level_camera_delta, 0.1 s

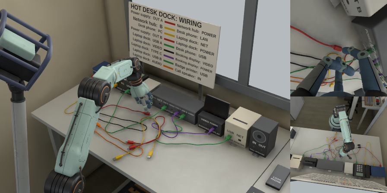R -73 1137 1495, 22 97 -7, 92 -23 -33, 29, tips 0 29 102, 17 9 147, -17 10 146. Base. Camera 1179, -4 58 81, 100 7 0

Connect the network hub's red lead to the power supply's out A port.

R497504501500498500499t500500501i500500500m501500500
